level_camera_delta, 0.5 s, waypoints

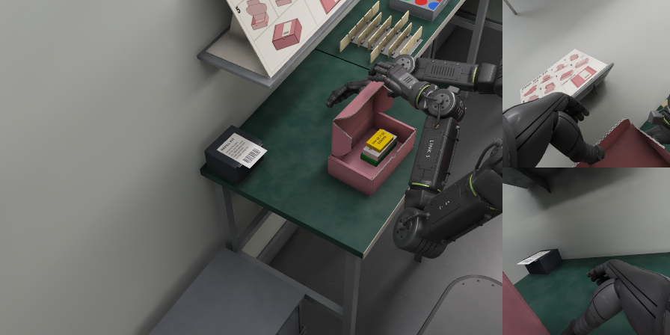R 158 1373 1368, -51 57 -64, -80 -4 60, 81, tips 13 -11 103, 18 89 104, 3 90 105, -11 90 102, -23 87 86. L 240 1167 1253, -45 71 54, 46 70 -54, 53, tips 13 -7 104, 18 -72 105, 3 -72 105, -10 -73 102, -23 -70 93. Base. Camera 2234, -6 76 65, 100 8 0

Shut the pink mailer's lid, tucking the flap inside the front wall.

R500500500500500500500t500499500i500500500m500499500r500500500l500501499 L465503552468507475500t500500500i500500500m500500500l500499499
